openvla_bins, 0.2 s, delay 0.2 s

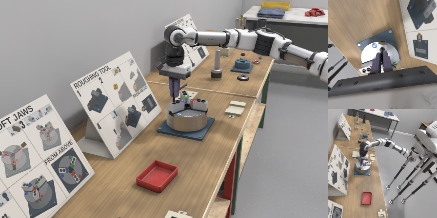R 41 -60 1330, 1 90 43, -85 -22 48, 8. Base. Camera 688, -1 -90 -43

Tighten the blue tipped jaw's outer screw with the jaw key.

128 128 128 128 128 128 0 128 128 128
